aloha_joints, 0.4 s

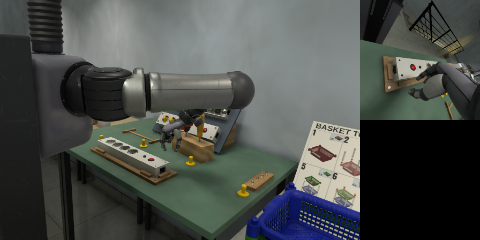R joints 96 53 69 98 -50 -64 -83, 432 -109 91, 1 0 -100, -39 92 0, 15, tips 12 20 105, 13 57 106, 5 37 62, -9 34 55. Torso joints 766. Base. Camera -343 -532 433, 86 43 -26, 46 -89 5
[1.679, 0.926, 1.208, 1.714, -0.880, -1.124, -1.451, 0.18, 0.012, 0.020, 0.105, 0.013, 0.057, 0.106, 0.005, 0.037, 0.062, -0.009, 0.034, 0.055, 0.766, 0.000, 0.000, 0.000]

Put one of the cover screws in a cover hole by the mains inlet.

[1.742, 1.213, 1.150, 1.832, -1.006, -0.911, -1.073, 0.15, 0.012, 0.022, 0.105, 0.013, 0.056, 0.106, 0.005, 0.036, 0.062, -0.008, 0.033, 0.055, 0.764, 0.000, 0.000, 0.000]
